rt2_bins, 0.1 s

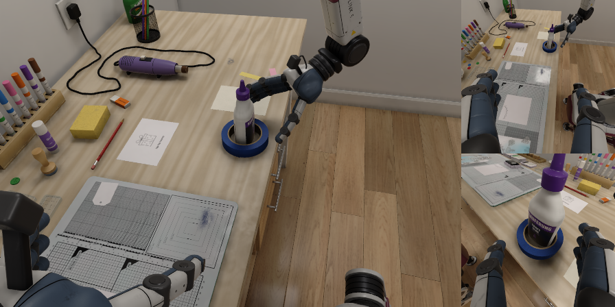R 461 -405 822, 66 55 -50, 71 -69 18, 123, tips 0 -67 149, 23 74 147, 0 74 147, -23 71 148. L 512 86 1069, 14 -77 -62, -99 -12 -8, 126, tips 0 76 145, 23 -74 147, 0 -74 147, -23 -74 147. Camera 349 192 1362, 22 -64 -74, -96 -26 -7

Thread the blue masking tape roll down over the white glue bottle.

0 121 121 138 128 128 128 0 128 128 128 128 128 128 128 128 128 128 128 128 128 128 128 128 128 128 0 128 128 128 128 128 128 128 128 128 128 128 128
